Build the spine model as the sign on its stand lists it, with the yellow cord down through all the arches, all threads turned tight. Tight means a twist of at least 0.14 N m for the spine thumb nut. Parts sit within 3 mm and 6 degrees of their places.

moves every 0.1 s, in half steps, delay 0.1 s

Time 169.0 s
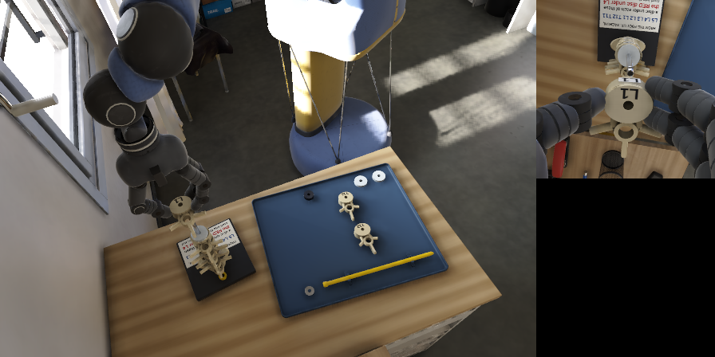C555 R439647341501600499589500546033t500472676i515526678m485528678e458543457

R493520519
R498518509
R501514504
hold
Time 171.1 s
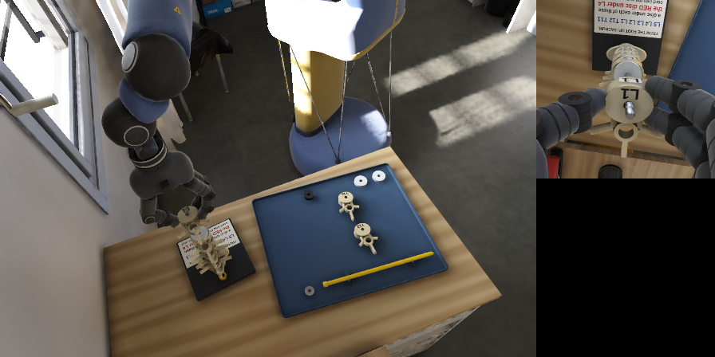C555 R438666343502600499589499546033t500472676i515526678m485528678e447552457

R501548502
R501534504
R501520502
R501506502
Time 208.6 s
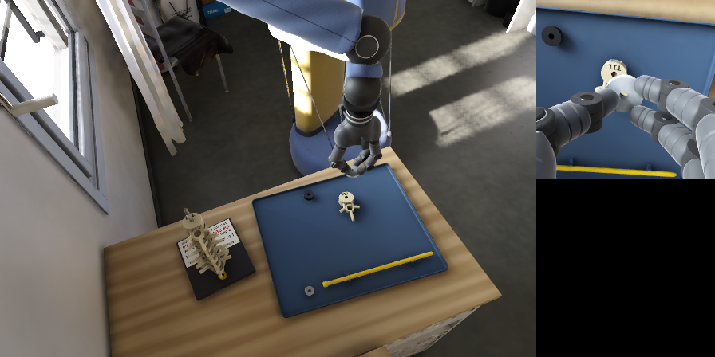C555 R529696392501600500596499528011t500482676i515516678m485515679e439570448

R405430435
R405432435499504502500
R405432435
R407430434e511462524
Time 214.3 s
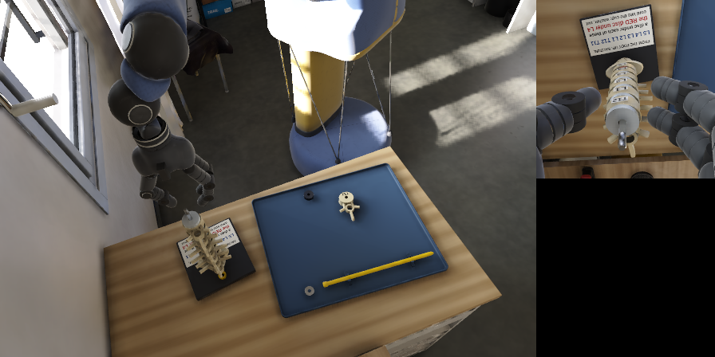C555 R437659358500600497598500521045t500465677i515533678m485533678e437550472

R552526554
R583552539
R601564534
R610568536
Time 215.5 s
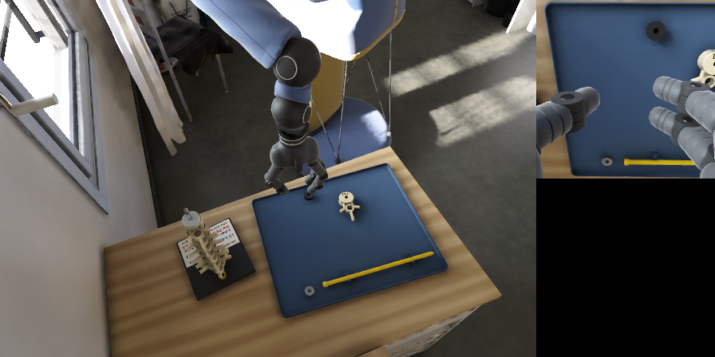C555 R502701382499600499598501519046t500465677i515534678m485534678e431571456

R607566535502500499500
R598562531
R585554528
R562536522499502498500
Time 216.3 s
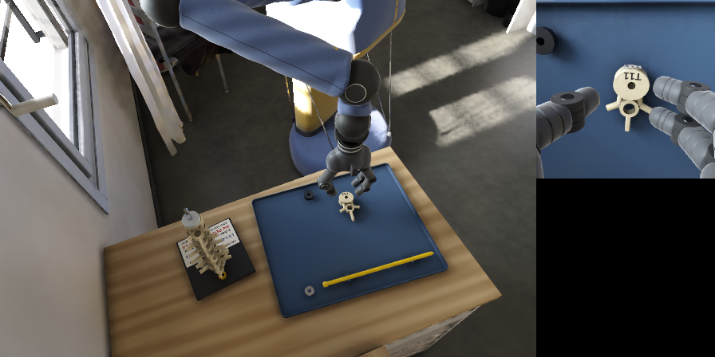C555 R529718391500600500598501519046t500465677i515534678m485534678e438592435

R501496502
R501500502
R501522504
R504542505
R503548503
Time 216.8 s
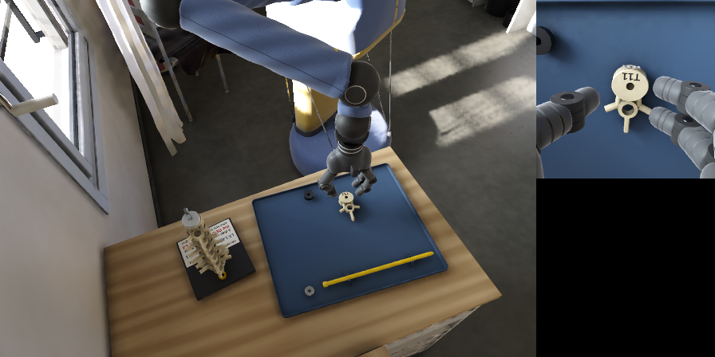C555 R529722391500600500598500519046t500465677i515534678m485534678e438595433

R501542502
R501522504
R501504504
hold
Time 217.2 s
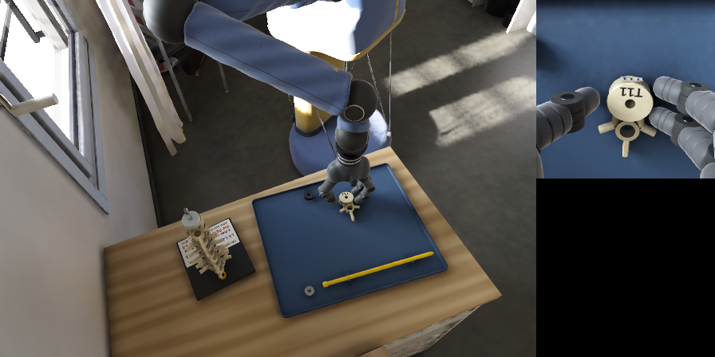C555 R529730391500600500598500519046t500465677i515534678m485534678e438599431

Rt500504500i500496500m500496500
Rt500505500i500495500m500495500
Rt500505500i500495500m500495500
Rt500505500i500495500m500495500
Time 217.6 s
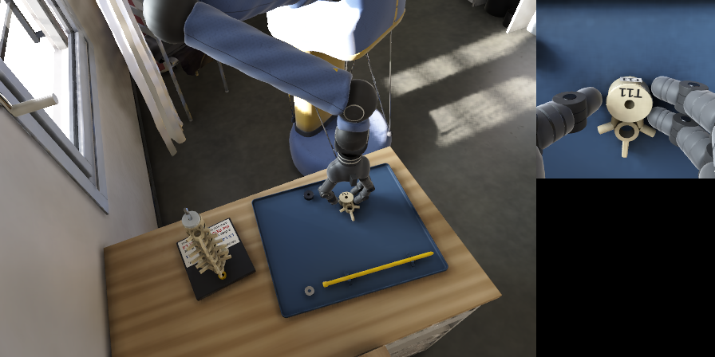C555 R529730391500600500598500519039t500469676i515530678m485530678e438599431

Rt500505500i500495500m500495500
Rt500505500i500495500m500495500
Rt500501500i500499500m500499500
Rt500506498i500496499m500495499
Rt500512496i500491497m500491497
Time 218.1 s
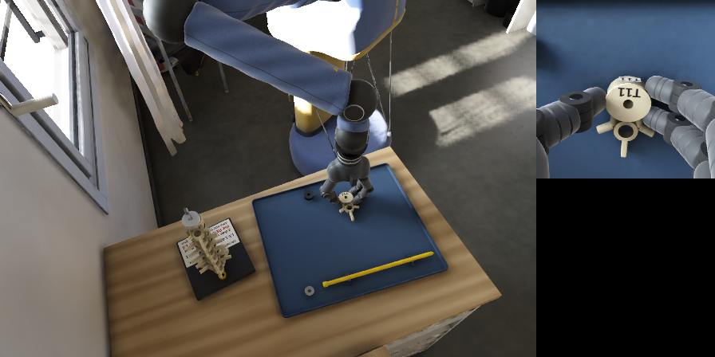C555 R529730391500600500598500519033t500472677i515527679m485527679e438599431

Rt500516494i500488496m500488496
hold
Rt500516494i500488496m500487496
Rt500515495
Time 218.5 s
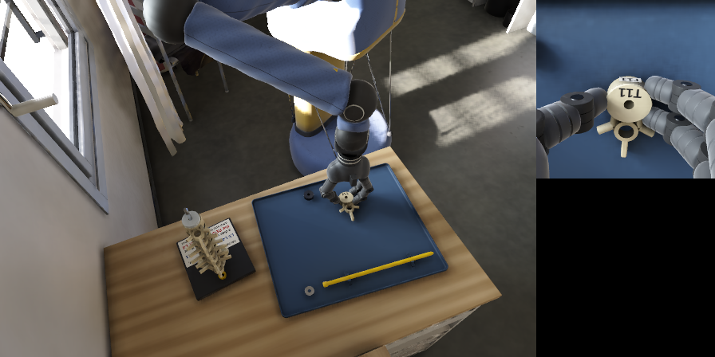C555 R529730391500600500598500519030t500474676i515526678m485526678e438599431

hold
hold
R501472502
R498446501
R483414492500498500500
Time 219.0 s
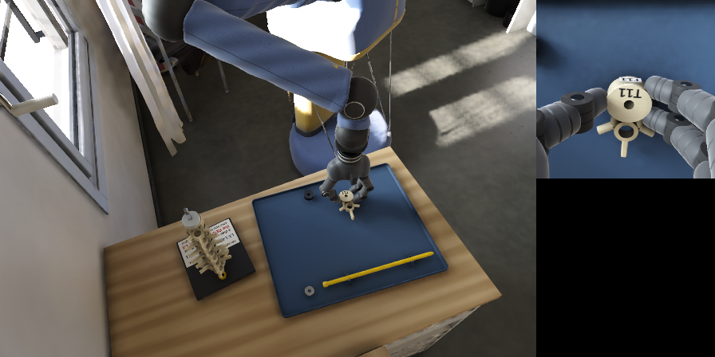C555 R529725391500600500598500519030t500474676i515526678m485526678e438596433

R465394479
R442394462500494500500
R423406449500492500500e487428558
R413414441502492499500e492436552
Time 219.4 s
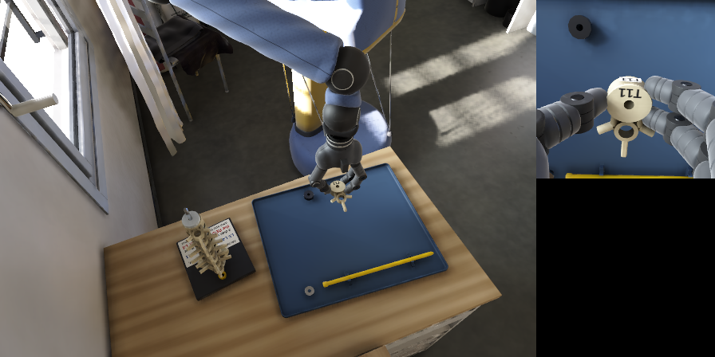C555 R517703383500600500597500523030t500474676i515526678m485526678e435579446

R413414441500492500500
R413414441500492500500
R414414443499490502500
R414414443499490502500
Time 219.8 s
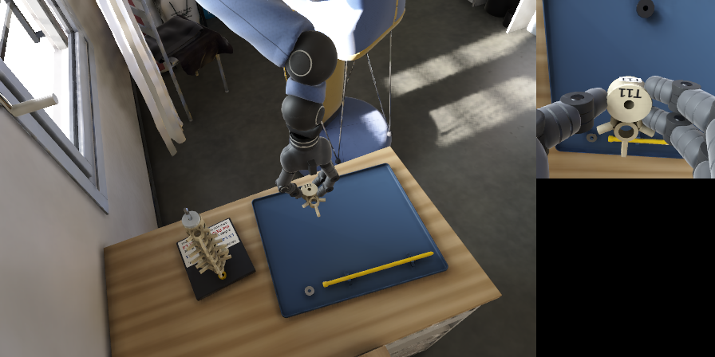C555 R498685369501600500596499529030t500474676i515526678m485526678e435567456

R414414443499492502500
R413414441499492502500
R415416441501492502500
R416414442501492502500
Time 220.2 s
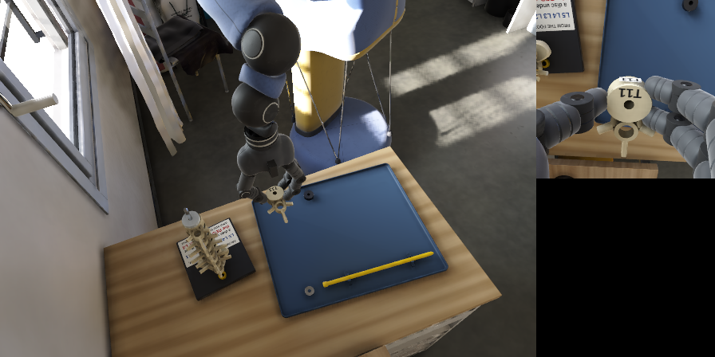C555 R478666356501600501593499536030t500474676i515526678m485526678e440557459

R414416443498492501500e550462486
R408420445498492501500
R403428450499490502500
R402448461499492502500e559474473
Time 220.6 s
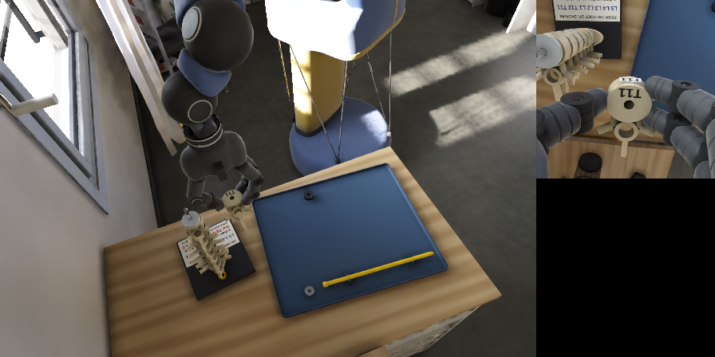C555 R457649343501600501591499542030t500474676i515526678m485526678e452549455

R406468474499494502500e546486477
R425482490499494502500e521502480
R449494497e506512484
R475498501e501512487
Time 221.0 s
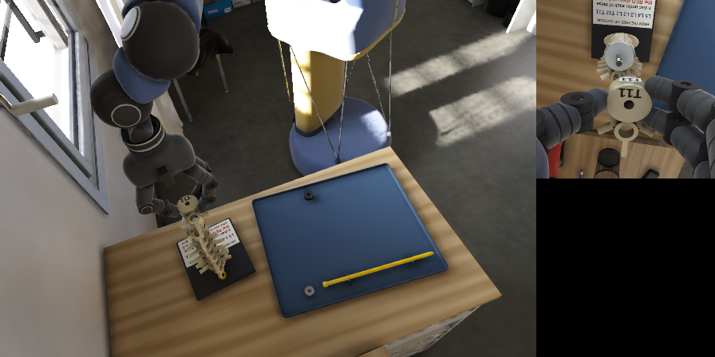C555 R441645339501600501589499546030t500474676i515526678m485526678e458546453

Re501510489
R501496504499500502500
hold
R500498506
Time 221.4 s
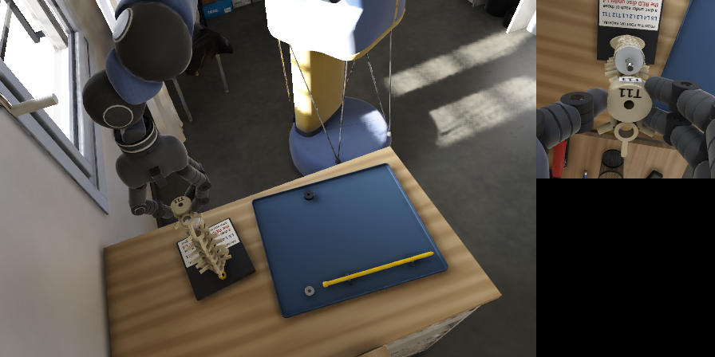C555 R440645339500600500589500546030t500474676i515526678m485526678e458546453

R494508516499498498500
R487516528497498497500
R487518527497500497500
R491518519
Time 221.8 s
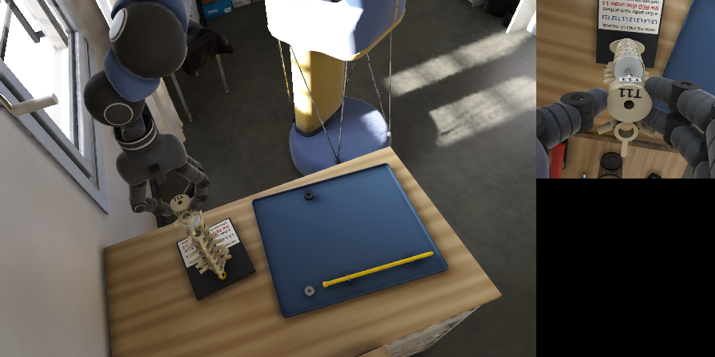C555 R438649343501600499589499546030t500474676i515526678m485526678e451548458

R498518509
R501514504
R501506502
R501498504499500498500
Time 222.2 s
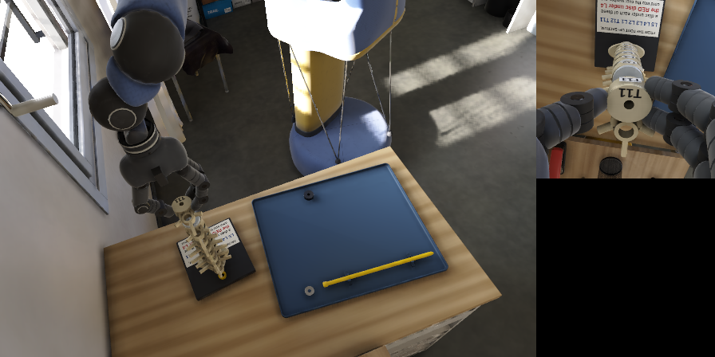C555 R438652343501600499589499546030t500474676i515526678m485526678e449549458

hold
R499496504
hold
hold
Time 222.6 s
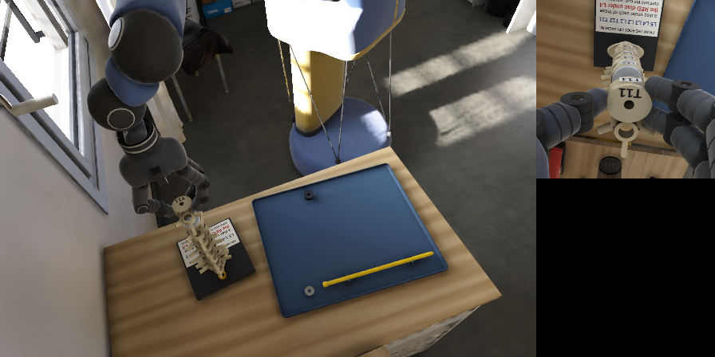C555 R438652343502600499589499546030t500474676i515526678m485526678e448549459

R499506504498500499500
R499514504495500497500
R497516505495500497500
R499514504
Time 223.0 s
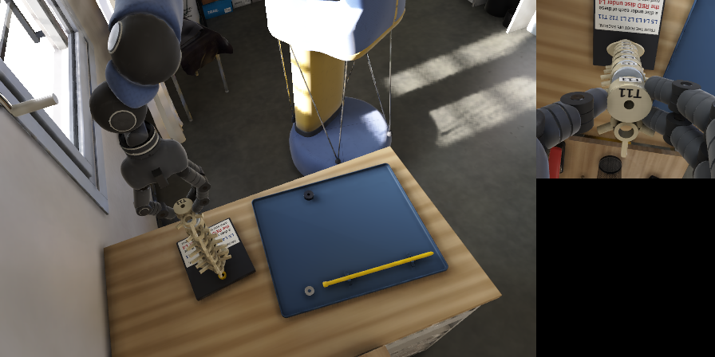C555 R438655343504600496589498547030t500474676i515526678m485526678e444552461

R499508504498500501500
hold
hold
R501506504502500501500
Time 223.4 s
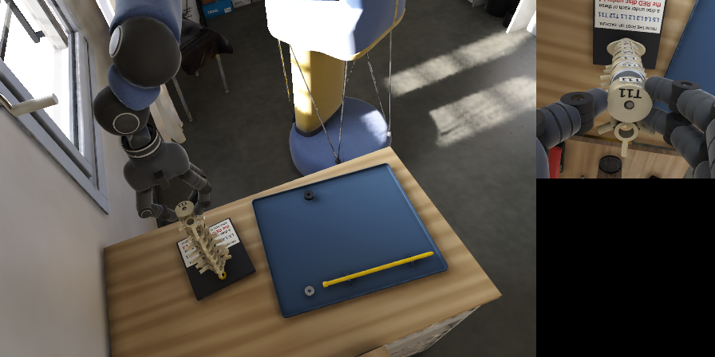C555 R438657343504600496588499547030t500474676i515526678m485526678e443552461

R502516501505500503500
R502520501505500503500
R501514502
R501504504
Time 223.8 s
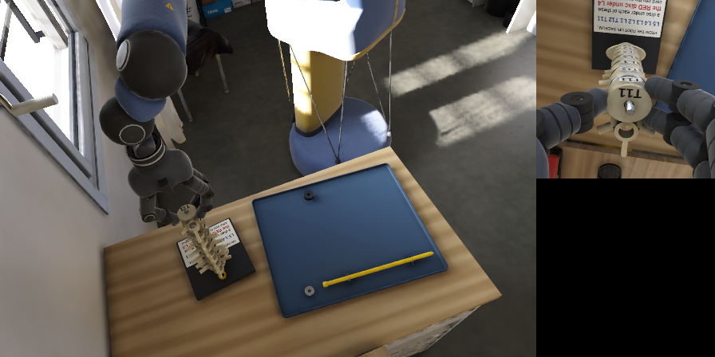C555 R438661343502600499589499546030t500474676i515526678m485526678e444554458

R501498504500500500500
hold
hold
Rt500507498i500494499m500493498
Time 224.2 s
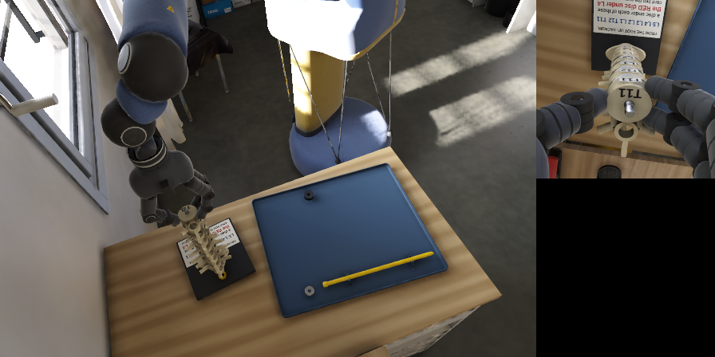C555 R438661343502600499588499547031t500473676i515526678m485527678e445554457

Rt500499500i500499500m500499500
Rt500499500i500501500m500502500
Rt500498500i500503500m500503500
Rt500497500i500504500m500504500
Rt500497500i500504500
Rt500497500
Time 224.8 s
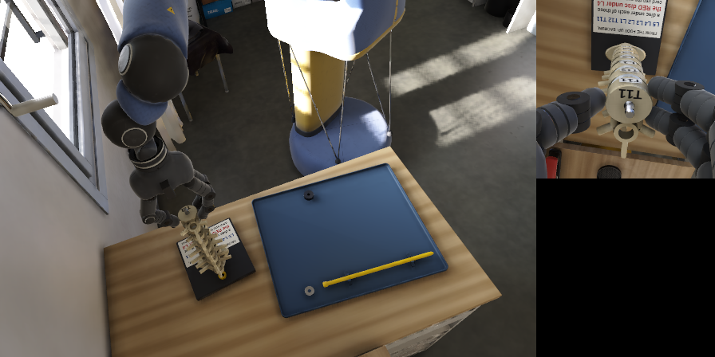C555 R438662343502600499588499547038t500469676i515530678m485530678e445554457

Rm500501500
R498486509m500501500
R496470516t500499500
R485462535
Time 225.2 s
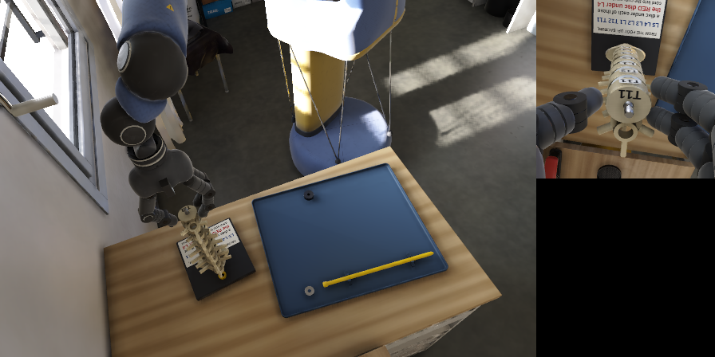C555 R437659344502600499589499546041t500467676i515532678m485532678e445552459

R470470562
R470480573500496500500
R489486565500492500500
R529490544502484499500
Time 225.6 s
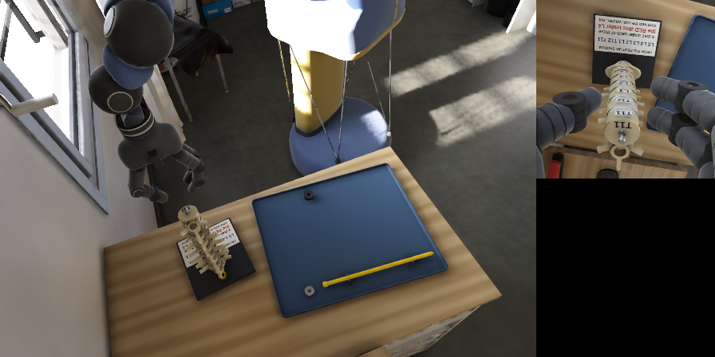C555 R433654358502600498587499549042t500467676i515532678m485532678e439548472

R577494522502474501500
R610498509501466502500
R628504504501462502500
R629516500502458499500
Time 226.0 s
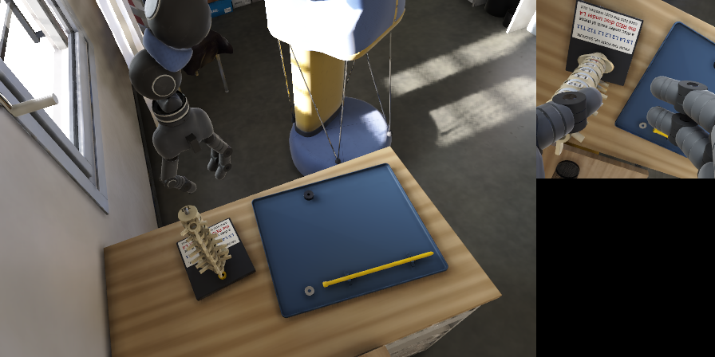C555 R454654361501600499573500569042t500467676i515532678m485532678e443543473

R625536488502454499500
R613558475499454498500t500504500i500495500m500495500
R598578465499454498500
R582590459499456498500t500504500i500495500m500495500e533540416
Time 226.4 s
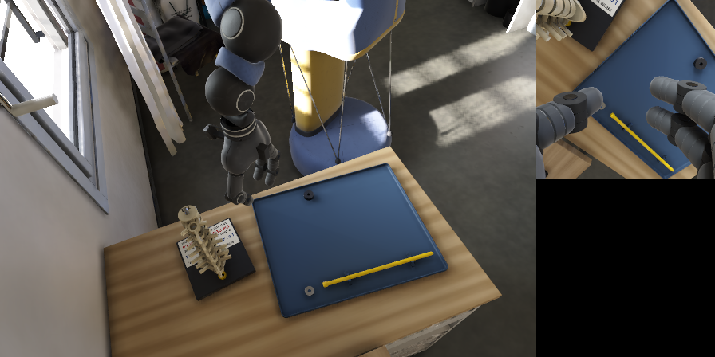C555 R479667355500600501545499589036t500470676i515528678m485529678e450546461

R575598454498458499500t500504500i500495500m500495500
R570598454498460499500t500504500i500495500m500495500
R566598455498460499500t500504500
R564596453498460499500t500504499i500497499m500496499
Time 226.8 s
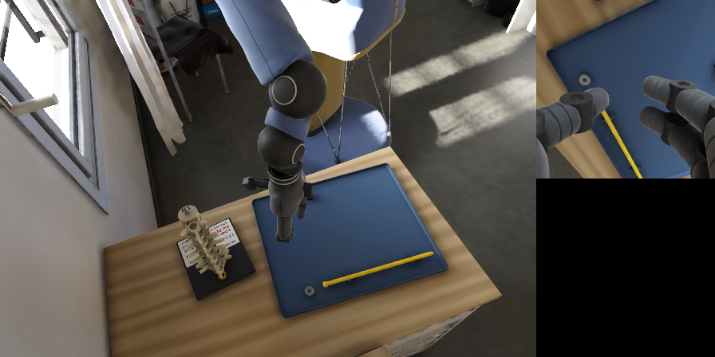C555 R495689345500600501515499599026t500474676i515523678m485523678e460555442

R566596453498462499500t500501500i500499500m500498500e516592415
R564592455496464499500m500501500e491624415
R557588459498466499500t500500501m500501501e485632423
R547572466498470499500m500501500e499610436
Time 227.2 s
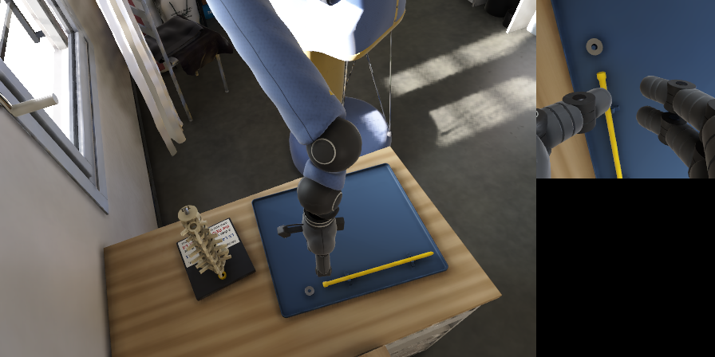C555 R509710335500600501486499599024t500476676i515522678m485522678e462577425

R533550478498478501500e513568457
R522526488496488501500e518532474
R510508497
R501498502
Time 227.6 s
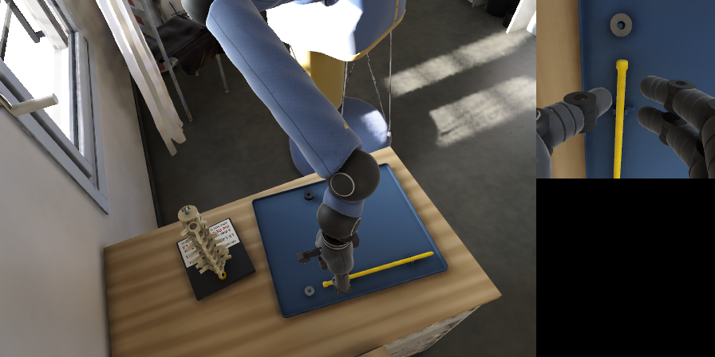C555 R514718331499600500476500597024t500476677i515522678m485522678e464584420

R499496502499500498500
hold
R501498502
R500502500
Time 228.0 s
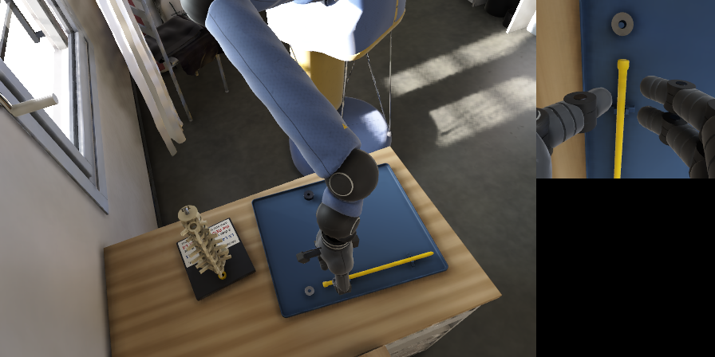C555 R514718331500600500476500597024t500476677i515522678m485522678e464585420

R498514499
R497528497500498500500
R496540495
R497544497
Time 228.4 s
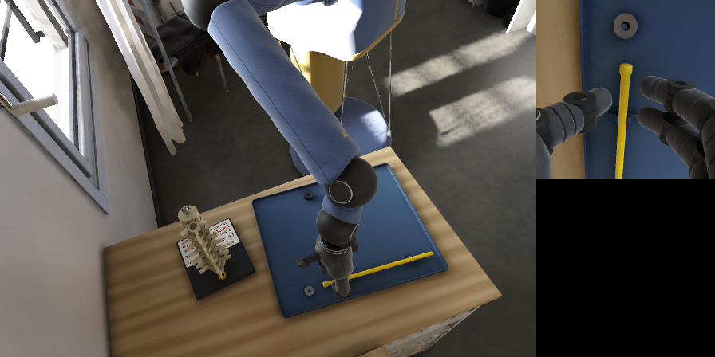C555 R514725330500600500475500597024t500476677i515522678m485522678e465588417

R498536501
R499520502
R499506504
hold
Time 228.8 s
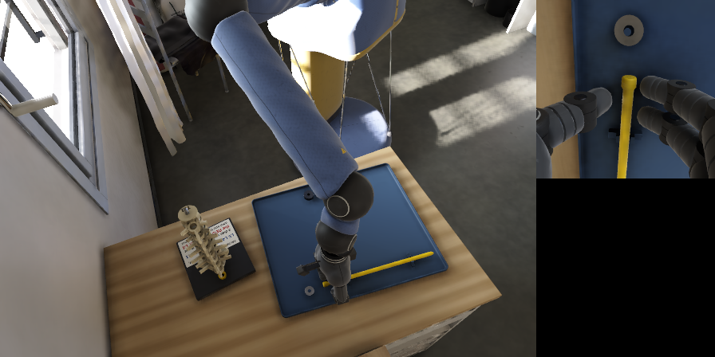C555 R513731329500600500475500597024t500476677i515522678m485522678e465591416

hold
R501496502t500505500i500495500m500495500
hold
Rt500505500i500495500m500495500
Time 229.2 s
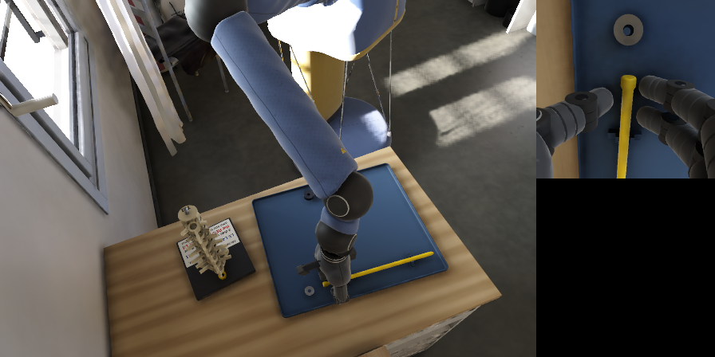C555 R513731329500600500475500597017t500480677i515519678m485519678e465591416

Rt500505500i500495500m500495500
Rt500505500i500495500m500495500
Rt500505500i500500499m500495500
Rt500505500i500501500m500499500
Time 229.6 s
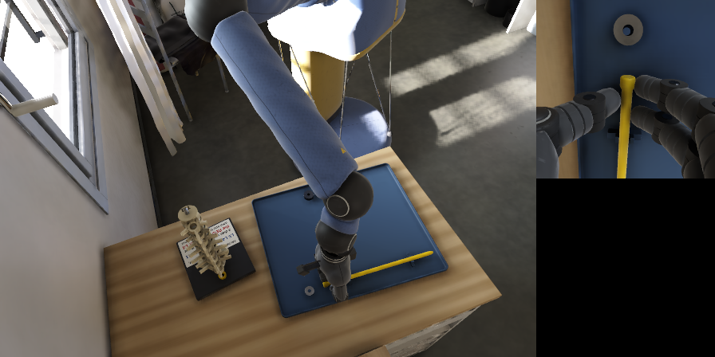C555 R513731329500600500475500597008t500485677i515517679m485515679e465591416

Rt500503499i500496499m500497499
Rt500513494i500486496m500489496
Rt500522488i500479491m500481491
Rt500525486i500477490m500478490
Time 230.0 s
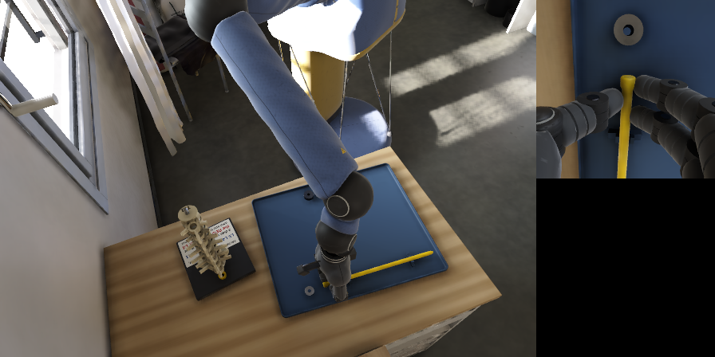C555 R513731329500600500475500597005t500487676i515515678m485514678e465591416

hold
Rt500525486i500477490m500478490
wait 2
R499484502
R499470502
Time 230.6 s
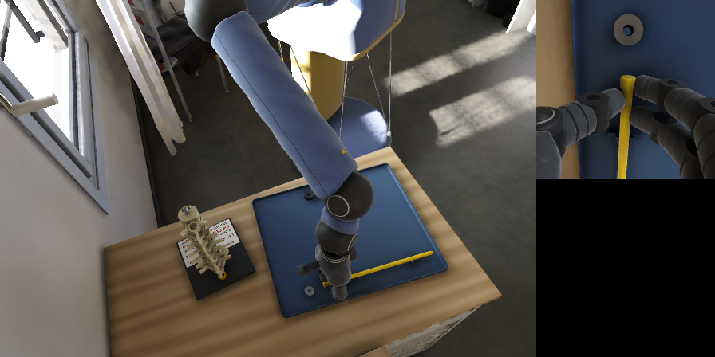C555 R513730329500600500475500597004t500488676i515515678m485513678e465591416

R501448504
R501430502498498501500
R496418499491484498500e498452523
R493416496485468498500e485446535
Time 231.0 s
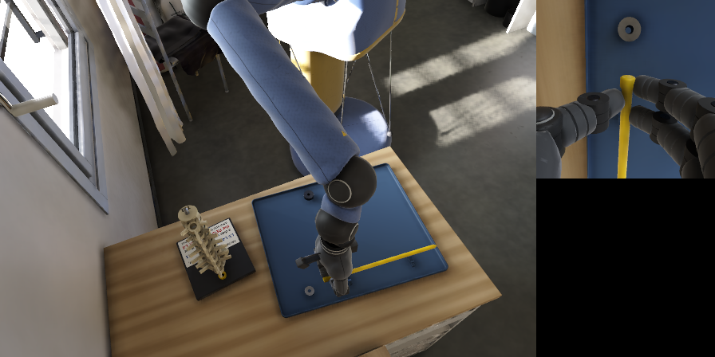C555 R513717329500600497470503595004t500488676i515515678m485513678e464582421

R490418494481462497500e472454541
R486426495479460498500
R484430496479458498500
R482426497477458498500
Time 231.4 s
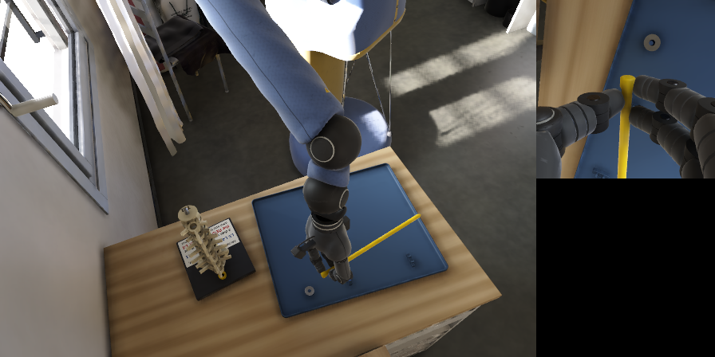C555 R511701327506598482443518580004t500488676i515515678m485513678e456571432

R479420500473456501500
R473414501471456502500
R470410504469456502500
R465406508468458503500
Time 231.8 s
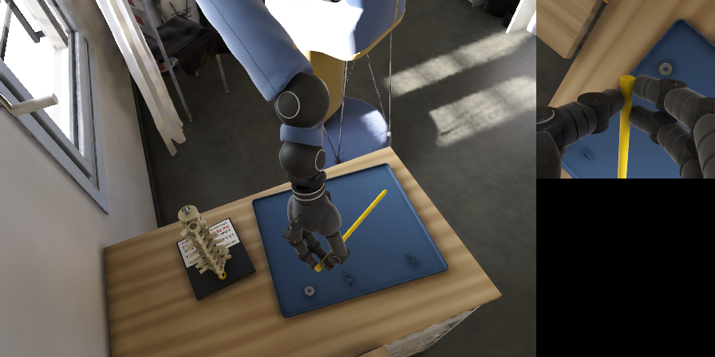C555 R505683326514593465420531551004t500488676i515515678m485513678e445561449

R458398514466458505500
R453394517464458506500
R448392523463460508500
R443390528461462509500
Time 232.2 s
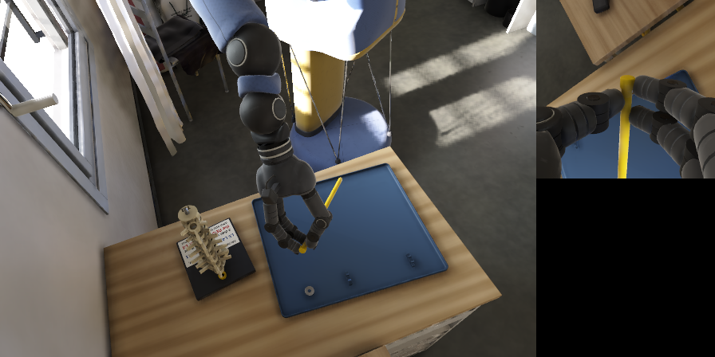C555 R496660328523581447407535513004t500488676i515515678m485513678e434553472

R441392533460466507500
R438396538460470507500
R435400541460476507500
R433402543462480506500
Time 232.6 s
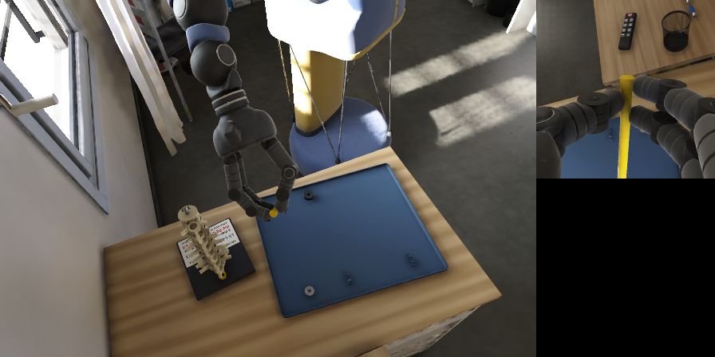C555 R482637336533564431406528482004t500488676i515515678m485513678e422552499

R434406547462482506500
R435412551462486506500
R446430544470490504500
R460448536478494502500e454560558
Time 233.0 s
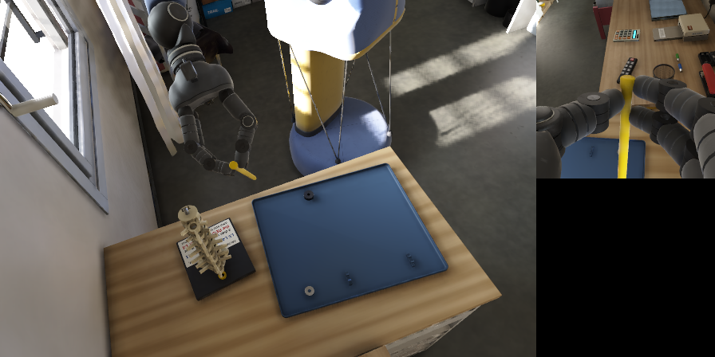C555 R469618346539546420408517465004t500488676i515515678m485513678e413558523

R466458528480496501500e439590548
R464460529482496501500e437606542
R465460532482498501500e442610539
R468460534482500501500e448612537
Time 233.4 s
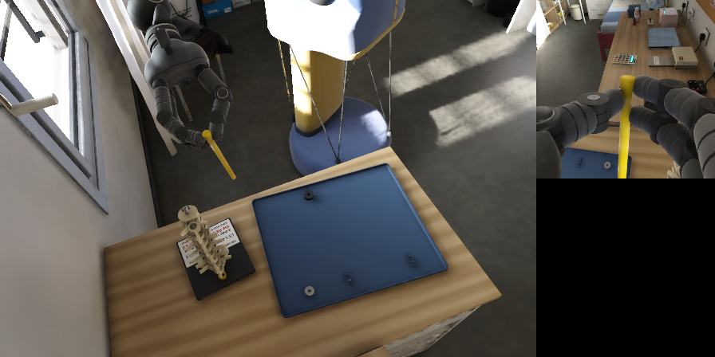C555 R460609352540534415409510461004t500488676i515515678m485513678e401578534

R468460534484500500500e454612529
R468462534483500498500e460612528
R468464534481500499500e465618522
R468466534481500499500e469622517
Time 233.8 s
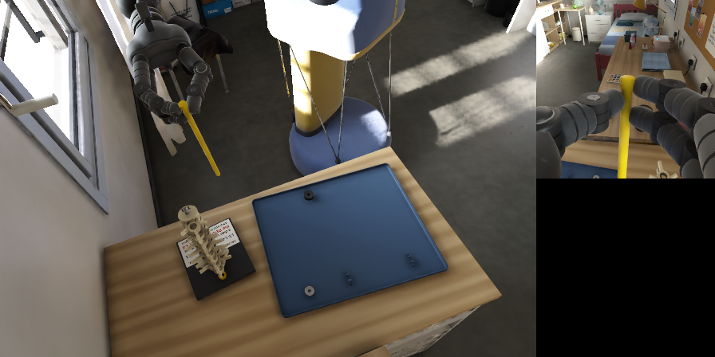C555 R452600359540521411409505460004t500488676i515515678m485513678e392603542

R468466536483502498500e475620515
R467464538483502498500e482618509
R465464539483504498500e487622504
R465468539482504497500e492622500
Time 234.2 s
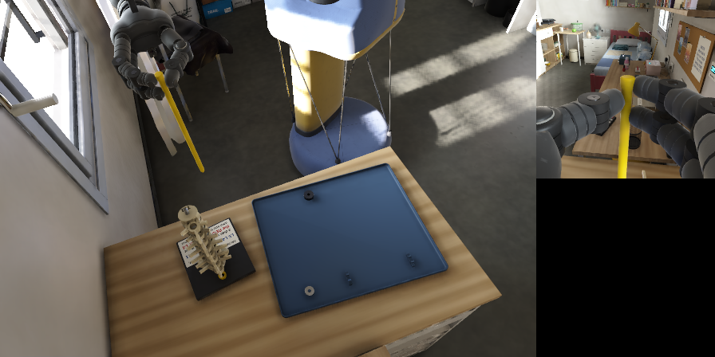C555 R444592368539508408408501461004t500488676i515515678m485513678e388629546

R474474532486504495500e497598497
R484482523491502496500e500568494
R495490512
hold
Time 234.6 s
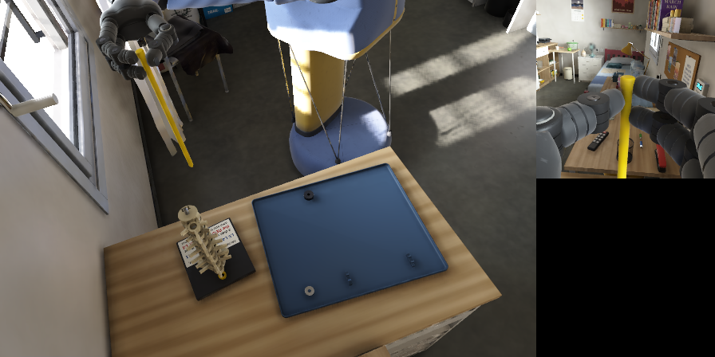C555 R439588373538500407407500462004t500488676i515515678m485513678e388644546

hold
hold
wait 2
R504496499
R505496496
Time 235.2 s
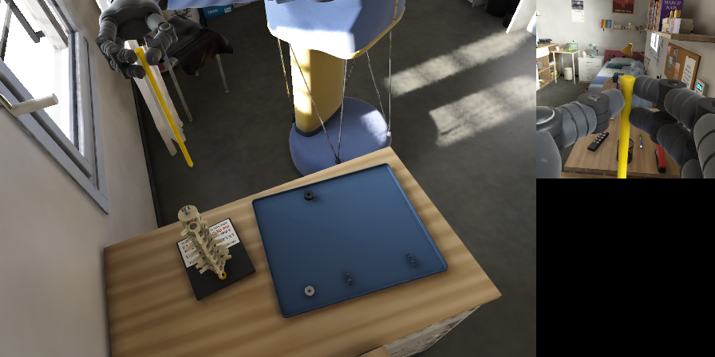C555 R439588373538500407407500462004t500488676i515515678m485513678e388644546

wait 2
R504498501
hold
R505498496
R507498479
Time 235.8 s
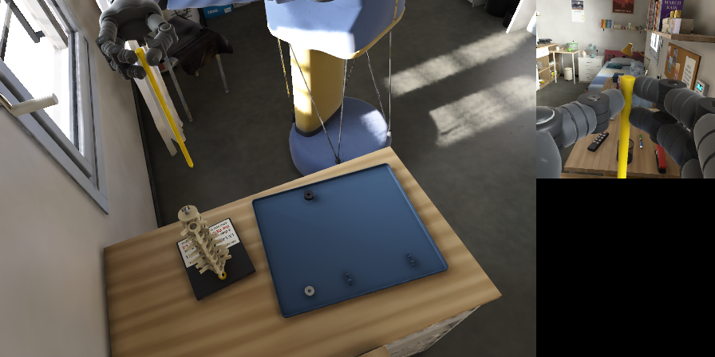C555 R440588372538500407407500462004t500488676i515515678m485513678e388644545

R507498457
R509498427
R513498405
R515498396499502498500
